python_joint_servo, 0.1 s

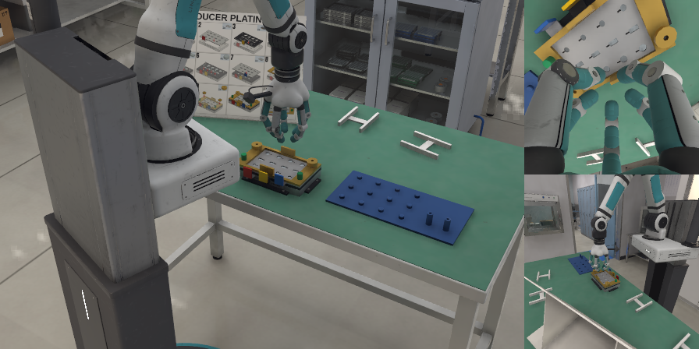R joints -11 17 132 0 31 -11, 437 73 109, 0 0 -100, 93 37 0, 34, tips 0 -25 146, 23 -8 146, 15 20 147, -15 20 147, -24 -7 147. Torso joints 715. Base. Camera -474 -977 919, 52 65 -56, 78 -63 -1
arm.servo_j([-0.186, 0.300, 2.301, 0.007, 0.540, -0.200])
arm.gripper.move(0.034)
arm.move_thumb(0.000, -0.025, 0.146)
arm.move_index(0.023, -0.008, 0.146)
arm.move_middle(0.015, 0.020, 0.147)
arm.move_ring(-0.015, 0.020, 0.147)
arm.move_little(-0.024, -0.007, 0.147)
torso.move(0.715)
base.move(0.000, 0.000, 0.000)

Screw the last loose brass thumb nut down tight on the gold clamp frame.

arm.servo_j([-0.154, 0.307, 2.292, 0.004, 0.543, -0.639])
arm.move_index(0.023, -0.009, 0.147)
arm.move_ring(-0.014, 0.020, 0.147)
